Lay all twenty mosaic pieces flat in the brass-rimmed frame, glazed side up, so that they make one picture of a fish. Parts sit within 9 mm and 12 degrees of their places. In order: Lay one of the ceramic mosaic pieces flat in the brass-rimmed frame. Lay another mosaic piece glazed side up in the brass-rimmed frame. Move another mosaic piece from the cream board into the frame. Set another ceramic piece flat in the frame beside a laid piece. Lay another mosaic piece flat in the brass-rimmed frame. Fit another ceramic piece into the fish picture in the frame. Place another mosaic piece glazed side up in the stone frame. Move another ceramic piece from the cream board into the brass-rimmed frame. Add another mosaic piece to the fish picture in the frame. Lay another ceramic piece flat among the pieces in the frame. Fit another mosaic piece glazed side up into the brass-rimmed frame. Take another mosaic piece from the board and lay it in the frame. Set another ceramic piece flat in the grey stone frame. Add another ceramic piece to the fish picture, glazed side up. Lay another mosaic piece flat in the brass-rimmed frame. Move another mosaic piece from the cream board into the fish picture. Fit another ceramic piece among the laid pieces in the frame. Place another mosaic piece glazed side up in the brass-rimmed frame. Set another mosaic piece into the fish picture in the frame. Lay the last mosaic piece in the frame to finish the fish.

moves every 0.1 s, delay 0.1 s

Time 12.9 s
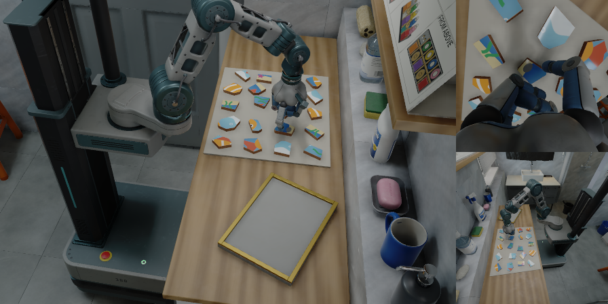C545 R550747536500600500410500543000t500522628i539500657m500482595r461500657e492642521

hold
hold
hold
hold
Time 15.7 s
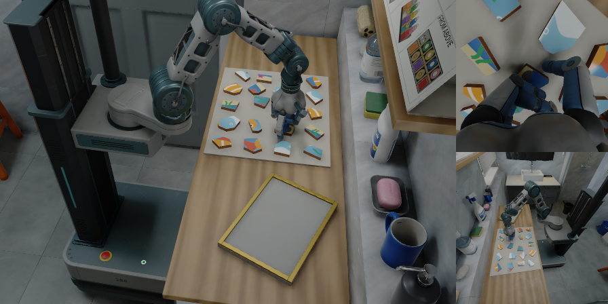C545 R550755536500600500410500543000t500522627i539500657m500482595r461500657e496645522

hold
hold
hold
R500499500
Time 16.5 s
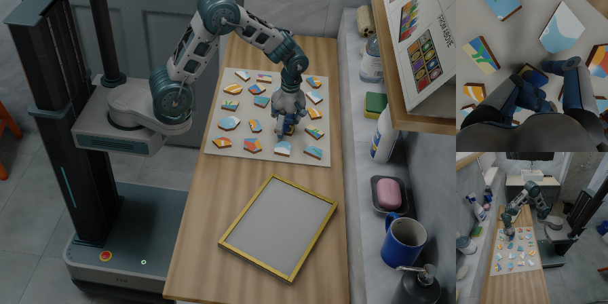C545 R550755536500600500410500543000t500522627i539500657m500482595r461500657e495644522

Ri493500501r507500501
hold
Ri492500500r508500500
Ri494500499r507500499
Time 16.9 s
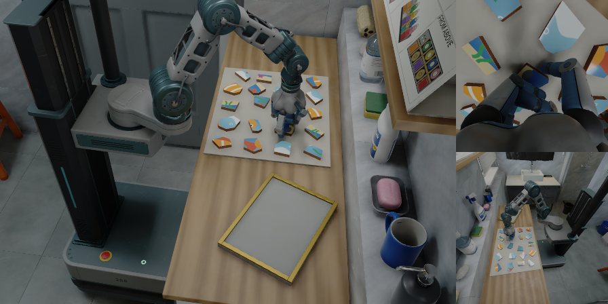C545 R550755536500600500410500543000t500522627i533500658m500482595r466500658e495644522

Rr510500498
Ri495500499r510500498
Ri492500499r510500498
Ri490500498r510500497
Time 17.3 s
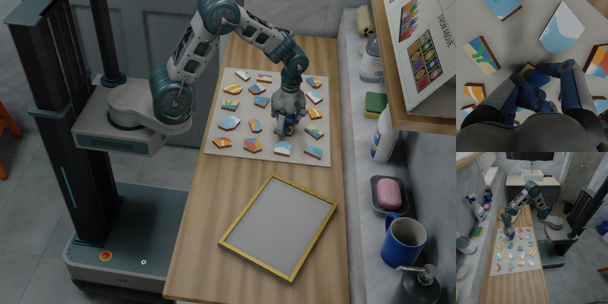C545 R550755536500600500410500543000t500522627i532500658m500482595r471500658e495644522

Ri489500497
Ri487500495r510500496
Ri486500495r509500496
hold
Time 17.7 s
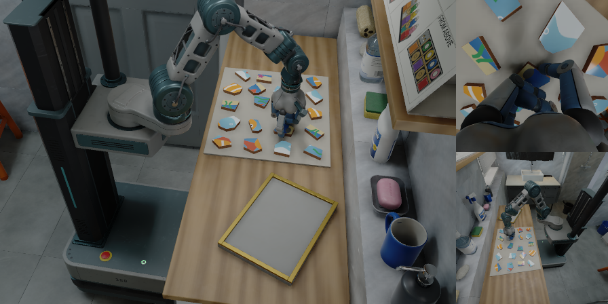C545 R550755536500600500410500543000t500522627i531500659m500482595r471500658e495644522

R501499500
R500495500
R500491500
R500486499
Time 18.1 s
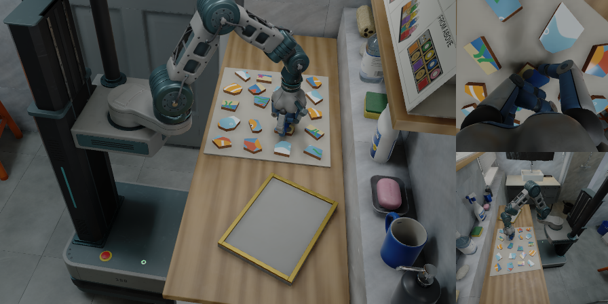C545 R550753536500600500410500543000t500522627i530500658m500482595r469500658e495644522

R500483498500502500500
R498483493500507501500
R496485486500513500500
R492489474500524500500
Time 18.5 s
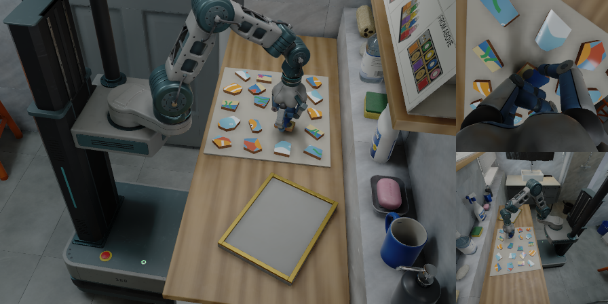C545 R550747534500600500413500549000t500522627i530500658m500482595r469500658e492642520

R488492464500534500500
R486496456500541501500
R484499452500545501500
R483500450500547500500
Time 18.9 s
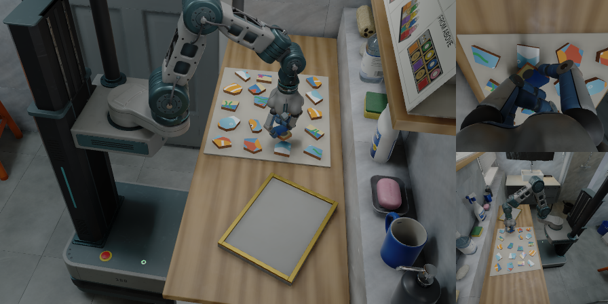C545 R544744518500600500447500585000t500522627i530500658m500482595r469500658e485640514

R483500450500547500500
R484500450500547501500
R484500451500547501500
R484500451499546500500
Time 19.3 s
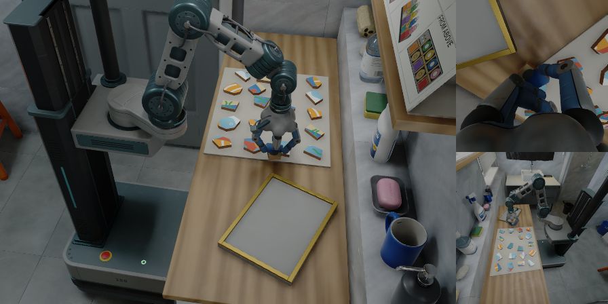C545 R537744497500600501514499599000t500522627i530500658m500482595r469500658e479638506

R484499450499546500500
R484500450500547501500
R484500450500547501500
R484500451499547500500
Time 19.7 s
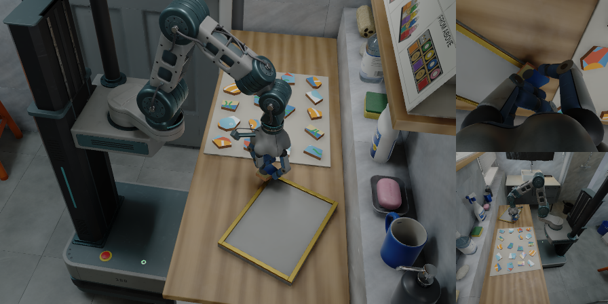C545 R530744476499600501573500568000t500522627i530500658m500482595r469500658e476638499

R484500451499547500500
R484500451500547500500
R484501451500546500500
R485503453499544500500
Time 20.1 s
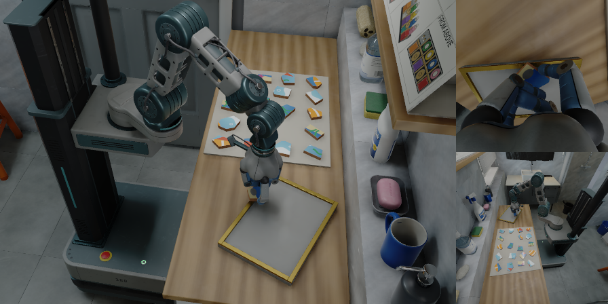C545 R523744456500600501600500506000t500522627i530500658m500482595r469500658e475639492

R486506458499540501500
R489507467500532501500
R492506475500524500500
R495504484499515500500
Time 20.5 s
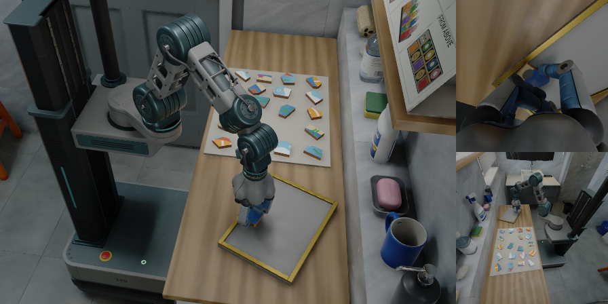C545 R518747440499600501589501454000t500522627i530500658m500482595r469500658e476642483

R497502491499509500500
R499501496
R499500498
hold
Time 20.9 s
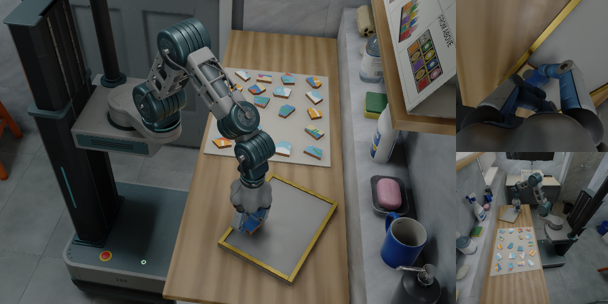C545 R517748436499600501583501444000t500522627i530500658m500482595r469500658e477643480

hold
hold
hold
hold
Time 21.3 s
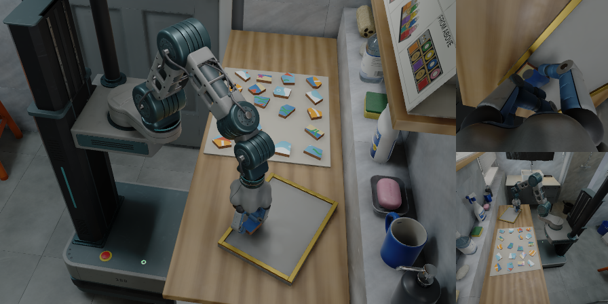C545 R517748436499600501583501444000t500522627i530500658m500482595r469500658e476643480

hold
hold
R501501501500501500500
R501502502
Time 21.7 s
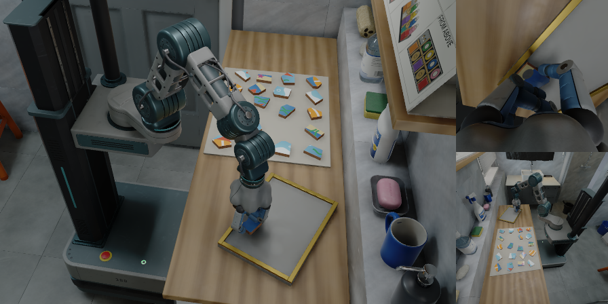C545 R517748436499600501583501444000t500522627i530500658m500482595r469500658e476643480

R501503502
R501503500
R500505500
R500507500
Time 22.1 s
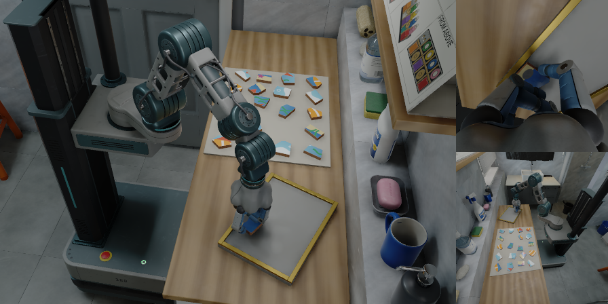C545 R517749436499600501583501444000t500522627i530500658m500482595r469500658e477643480

R500508500500500499500
R500507500
hold
hold
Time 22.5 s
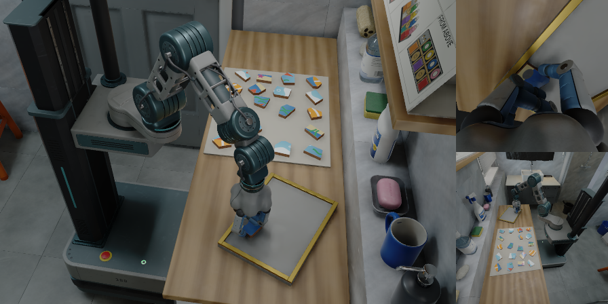C545 R517752436500600501583500444000t500522627i530500658m500482595r469500658e478644479

hold
Ri507500499r492500500
Ri506500499r493500499
Ri506500499r494500499
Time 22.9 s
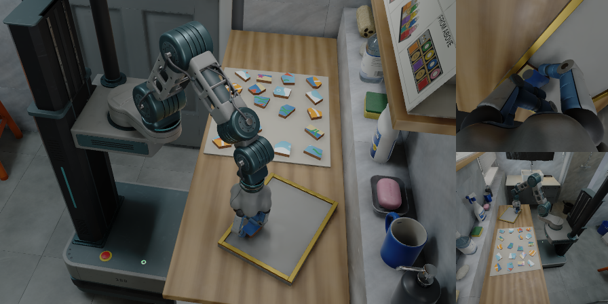C545 R517752436500600501583500444000t500522627i532500658m500482595r466500658e478644479

Ri507500500r495500500
Ri505500500r498500500
Ri503500500
hold
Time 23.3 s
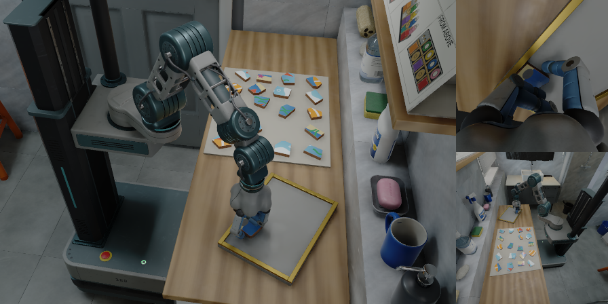C545 R517752436500600501583500444000t500522627i539500657m500482595r461500658e478644479

hold
hold
R500497500
R500493500
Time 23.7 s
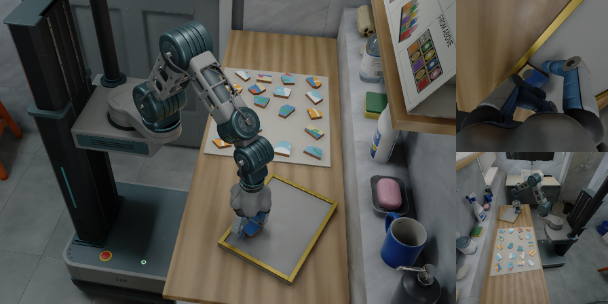C545 R517752436500600501583500444000t500522627i539500657m500482595r461500658e478644479

R500489501
R500487502
R502487509500499500500
R505488519
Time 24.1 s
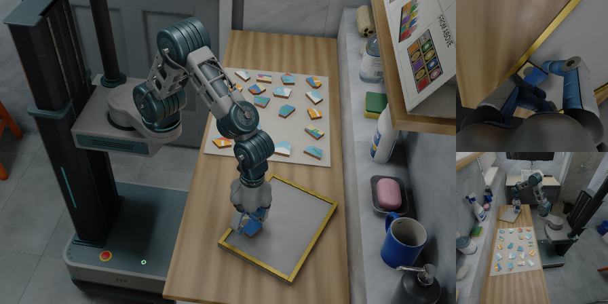C545 R517747437500600500583500444000t500522627i539500657m500482595r461500658e476643481

R508491535500498501500
R511494549500497501500
R514497559500497500500
R515499564500496500500m500496499
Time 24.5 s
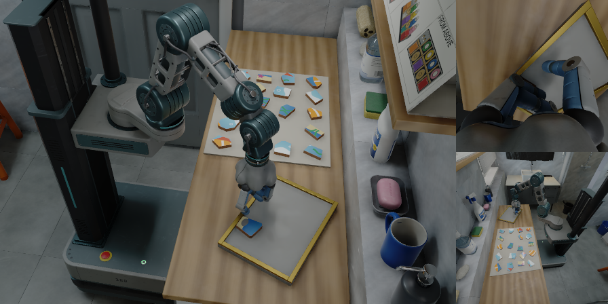C545 R521744453500600500584500446000t500522627i539500657m500482595r461500658e475639490

R515500567500496500500
R515500567500496500500
R515500567501496500500
R515500567501496501500
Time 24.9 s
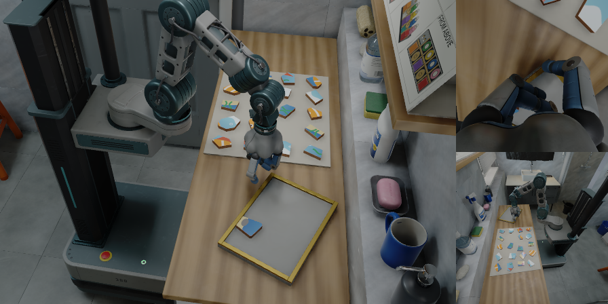C545 R528744481500600499587499451000t500522627i539500657m500482595r461500658e475636506

R515500567501496501500e504499526
R515500567501497500500e505499525
R515500566501497500500e507500526
R515500567500496500500e510500528
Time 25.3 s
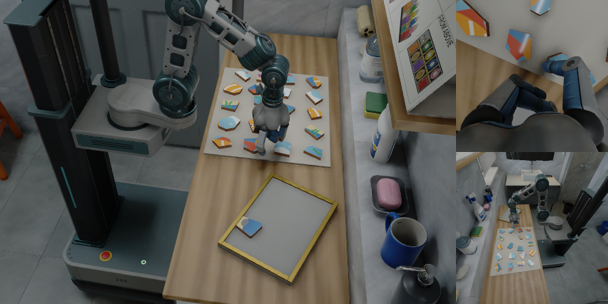C545 R534744509500600500590500456000t500522627i539500657m500482595r461500658e477636518

R515500567500496500500
R515499566501496500500
R515500566501496500500
R516500567500496499500
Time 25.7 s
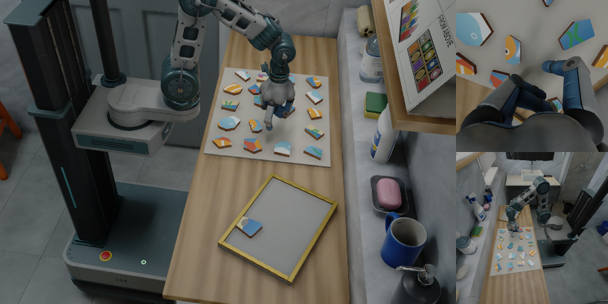C545 R541744537499600500592501461000t500522627i539500657m500482595r461500658e482636530

R515501567500496499500
R515501566501496500500
R514503562501496500500
R513506556
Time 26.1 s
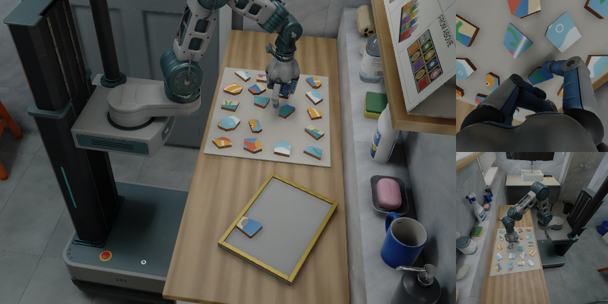C545 R547744565499600500594501466000t500522627i539500657m500482595r461500658e490639544

R510507545500498499500
R508506533500498499500
R505503521501498500500
R503502513
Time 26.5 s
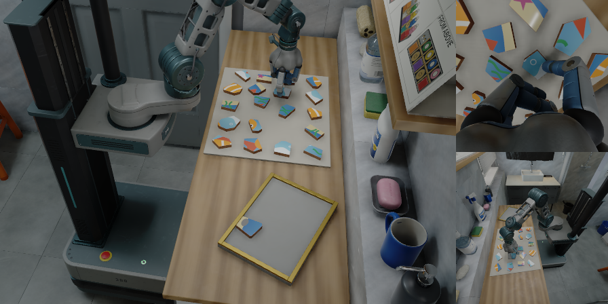C545 R552747583500600499595500469000t500522627i539500657m500482595r461500658e496643556

hold
R500501502
hold
R500500500
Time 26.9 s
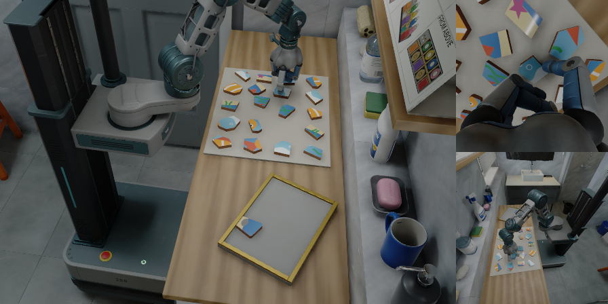C545 R552748585499600500595501470000t500522627i539500657m500482595r461500658e498644558

hold
hold
hold
hold
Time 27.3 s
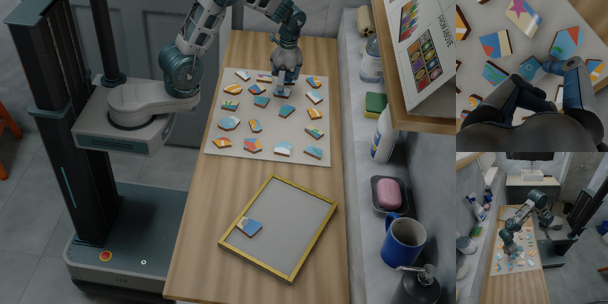C545 R552748585499600500595501470000t500522627i539500657m500482595r461500658e498644558

hold
hold
hold
hold
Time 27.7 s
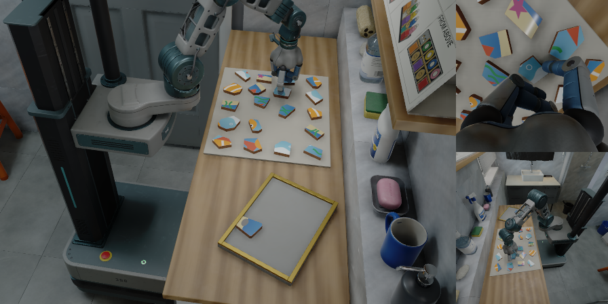C545 R552748585499600500595501470000t500522627i539500657m500482595r461500658e498644558

hold
hold
hold
hold
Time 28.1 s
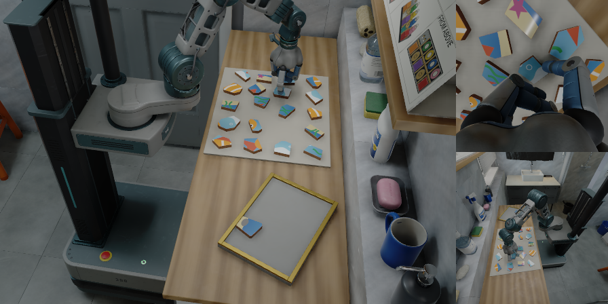C545 R552748585499600500595501470000t500522627i539500657m500482595r461500658e498644558

R500502503
R501506505
R501511505
R500514502
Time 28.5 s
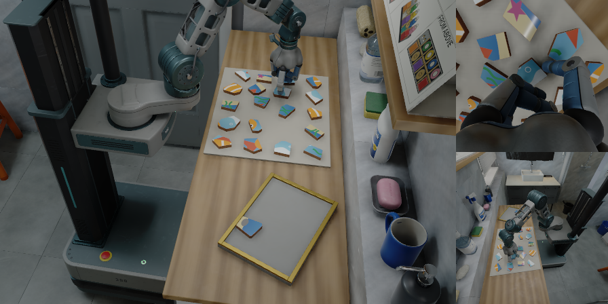C545 R552749586499600500595501470000t500522627i539500657m500482595r461500658e498645559

R500513500500500499500
R500510500
R500505500
hold
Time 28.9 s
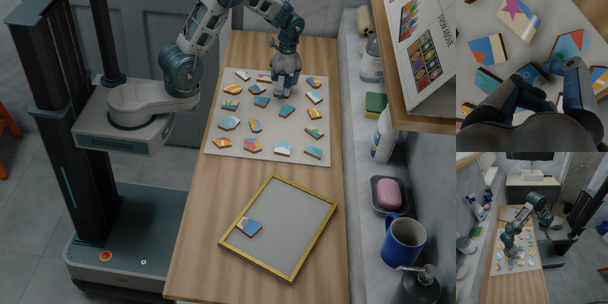C545 R552754587500600500595500470000t500522627i539500657m500482595r461500658e500646560

hold
Ri493500501r508500500
hold
Ri492500500r508500500
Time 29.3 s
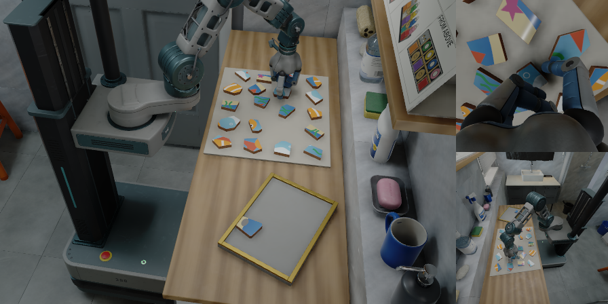C545 R552754587500600500595500470000t500522627i536500658m500482595r464500658e500646560

R500500500i494500500r508500500
Ri493500499r508500499
Ri489500498r510500498
Ri488500497r512500497
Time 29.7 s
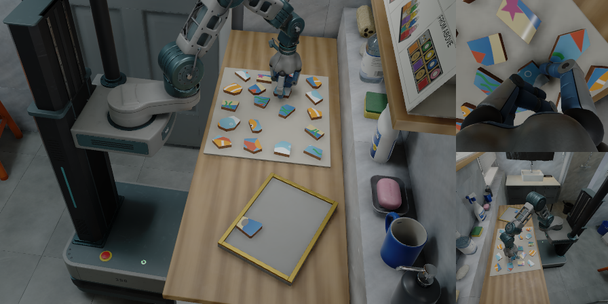C545 R552754587500600500595500470000t500522627i533500659m500482595r469500659e500646560

Ri486500495r513500495
Rr513500495
hold
hold
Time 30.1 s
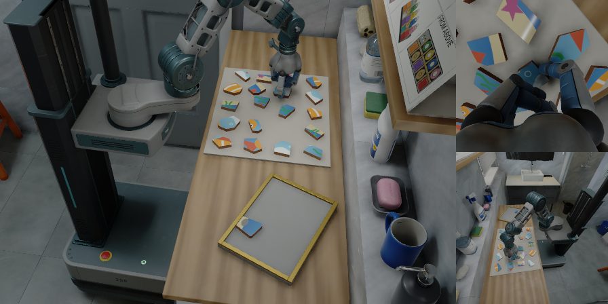C545 R552754587500600500595500470000t500522627i532500659m500482595r469500659e500646560

R500497500
R500492500
R500486499
R500483498
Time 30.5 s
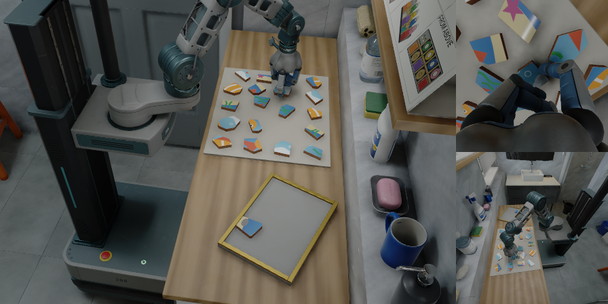C545 R552752587500600500595500470000t500522627i532500659m500482595r469500659e500646560

R501483491
R502485481500501500500
R504489465501502500500
R505493452501502500500
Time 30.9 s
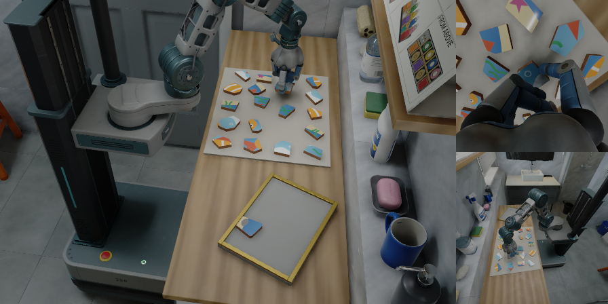C545 R553745581500600500595500469000t500522627i532500659m500482595r469500659e497643556

R507496441501503500500
R507498437501503500500
R507500435501503500500
R507500434501503500500
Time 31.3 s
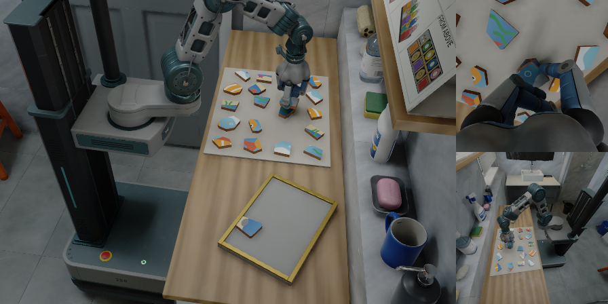C545 R555744557501600502594500465000t500522627i532500659m500482595r469500659e495641543

R507500434501503500500
R507500434501503499500
R507500434501503499500
R507499434501504499500
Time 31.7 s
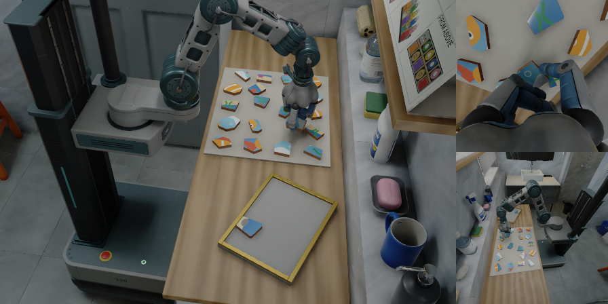C545 R558744529502600504592500461000t500522627i532500659m500482595r469500659e496641529

R508499434501504499500
R507500434501503499500
R507500434501503499500
R507500434501503499500
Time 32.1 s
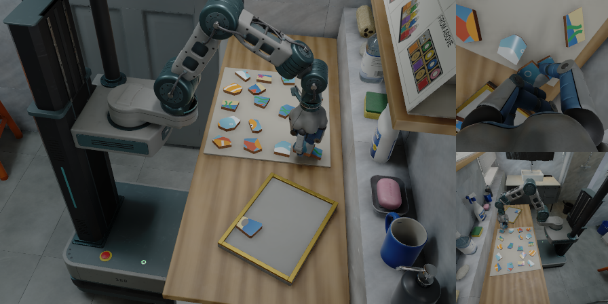C545 R561744501503600506590500457000t500522627i532500659m500482595r469500659e498643514

R508500434501503499500
R507501435501503499500
R506503439501503499500
R506504445501503499500
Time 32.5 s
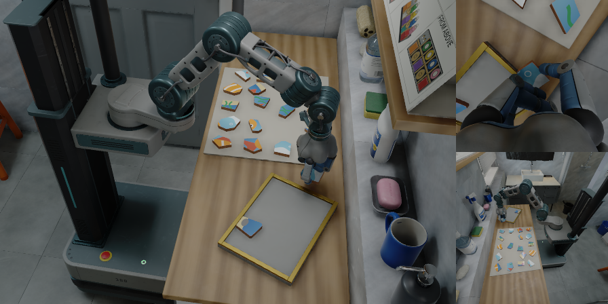C545 R564744473504600508588500453000t500522627i532500659m500482595r469500659e501649498

R505504455
R504504466500502499500
R503502479
R502501488
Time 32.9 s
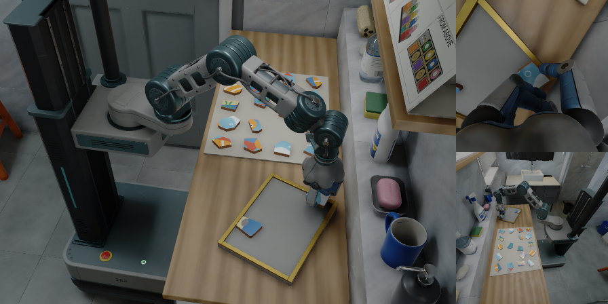C545 R565746456505599509587500450000t500522627i532500659m500482595r469500659e504657486

R501501495
R500500498
hold
hold
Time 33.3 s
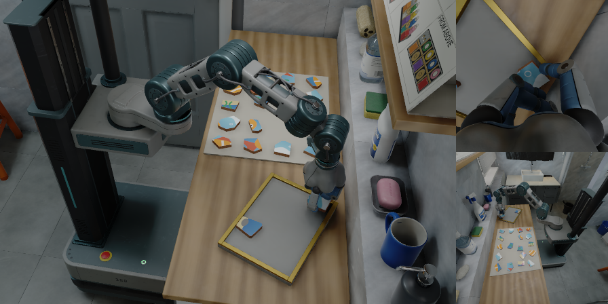C545 R566746454506599508587499450000t500522627i532500659m500482595r469500659e504659484

hold
hold
hold
hold
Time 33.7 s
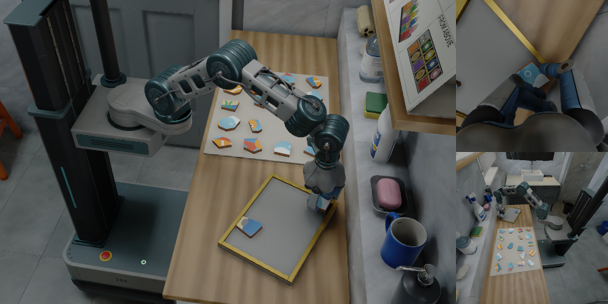C545 R566746454506599508587499450000t500522627i532500659m500482595r469500659e504659484

hold
R501501501
R502502502
R501503502
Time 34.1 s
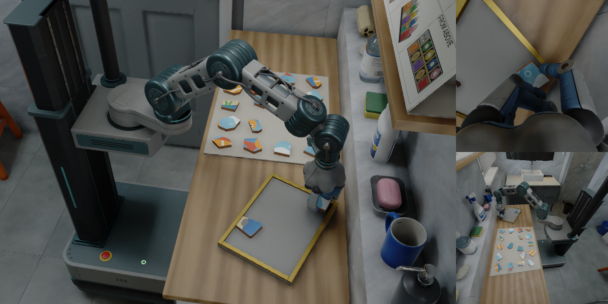C545 R566747454506599508587499450000t500522627i532500659m500482595r469500659e504659484

R500503501
R500505500
R500508500
R500509500
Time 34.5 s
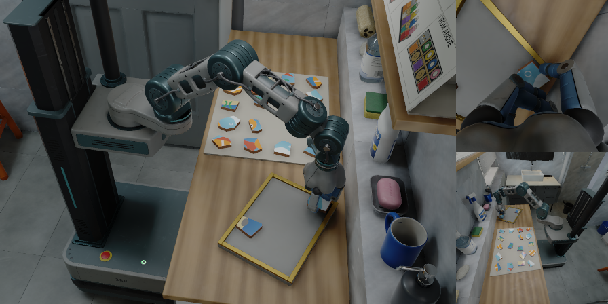C545 R566749454506599508587499450000t500522627i532500659m500482595r469500659e505659484

R500507500
R500504500
hold
hold
